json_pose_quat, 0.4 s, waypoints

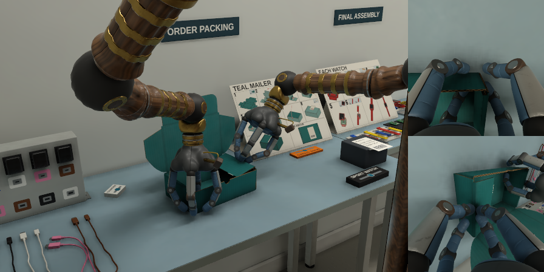R 673 -124 93, -2 64 -77, 64 60 48, 10, tips 0 -16 178, 12 3 181, 0 13 180, -34 0 180. L 588 106 25, -16 10 -98, -79 58 19, 42, tips 0 31 179, 31 0 179, 0 -30 178, -30 0 179. Base. Camera -293 558 590, 82 -46 -34, -50 -87 -4
{"right": {"position": [0.673, -0.124, 0.093], "rotation": [0.122, -0.316, -0.886, -0.316], "gripper": 0.010, "thumb": [0.000, -0.016, 0.178], "index": [0.012, 0.003, 0.181], "middle": [0.000, 0.013, 0.180], "ring": [-0.034, 0.000, 0.180]}, "left": {"position": [0.588, 0.106, 0.025], "rotation": [0.048, 0.452, -0.887, -0.083], "gripper": 0.042, "thumb": [0.000, 0.031, 0.179], "index": [0.031, 0.000, 0.179], "middle": [0.000, -0.030, 0.178], "ring": [-0.030, 0.000, 0.179]}, "base": [0.000, 0.000, 0.000]}

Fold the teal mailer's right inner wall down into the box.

{"right": {"position": [0.677, -0.125, 0.090], "rotation": [0.158, -0.298, -0.857, -0.389], "gripper": 0.017, "thumb": [0.000, -0.026, 0.178], "index": [0.006, 0.004, 0.178], "middle": [0.000, 0.008, 0.178]}, "left": {"position": [0.587, 0.106, 0.016], "rotation": [0.054, 0.449, -0.887, -0.089], "gripper": 0.079, "thumb": [0.000, 0.032, 0.179], "middle": [0.003, -0.067, 0.187], "ring": [-0.031, 0.000, 0.179]}}
